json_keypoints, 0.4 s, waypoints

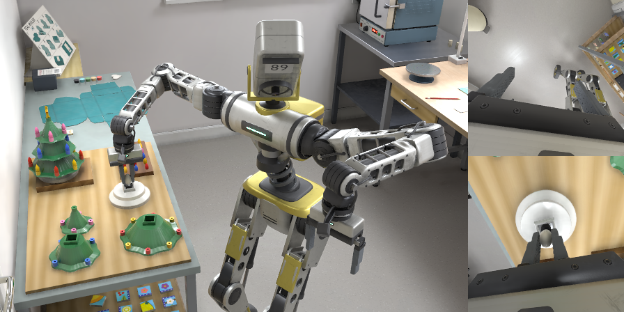R 276 -435 890, 0 0 -100, 87 -49 0, 21. L 359 435 1105, 0 0 -100, 0 -100 0, 110. Base. Camera 1221 917 1942, -64 -58 -51, -67 74 0
{"right": {"points": [276.3, -434.4, 1009.8, 258.5, -424.9, 889.8, 293.8, -445.0, 889.9]}, "left": {"points": [358.5, 435.4, 1225.5, 358.6, 370.3, 1105.5, 358.5, 500.3, 1105.5]}, "base": [0.0, 0.0, 0.000]}

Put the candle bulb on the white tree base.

{"right": {"points": [276.7, -434.7, 1006.8, 274.0, -425.3, 886.8, 278.6, -444.8, 886.8]}, "left": {"points": [358.8, 434.9, 1225.4, 358.9, 369.9, 1105.5, 358.8, 499.9, 1105.4]}}
